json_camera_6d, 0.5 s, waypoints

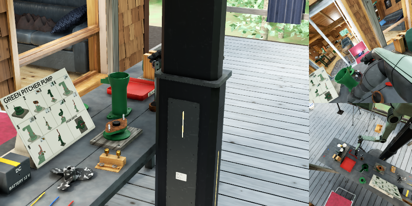R 25 -200 2397, -76 57 -31, -54 -30 78, 115, tips 20 -13 147, 27 124 150, 5 126 150, -16 126 145. Base. Camera 1761, 1 -92 -38
{"arm": {"position": [0.025, -0.200, 2.397], "rotation": [-0.351, -0.766, -0.539, -0.541, -0.303, 0.784], "gripper": 0.115, "thumb": [0.020, -0.013, 0.147], "index": [0.027, 0.124, 0.150], "middle": [0.005, 0.126, 0.150], "ring": [-0.016, 0.126, 0.145]}, "base": [0.000, 0.000, 0.000]}

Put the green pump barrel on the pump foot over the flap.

{"arm": {"position": [0.019, -0.288, 2.418], "rotation": [-0.439, -0.780, -0.447, -0.378, -0.291, 0.879], "gripper": 0.115, "thumb": [0.020, -0.013, 0.147], "index": [0.027, 0.125, 0.150], "middle": [0.005, 0.125, 0.150], "ring": [-0.016, 0.126, 0.145]}, "base": [0.000, 0.000, 0.000]}
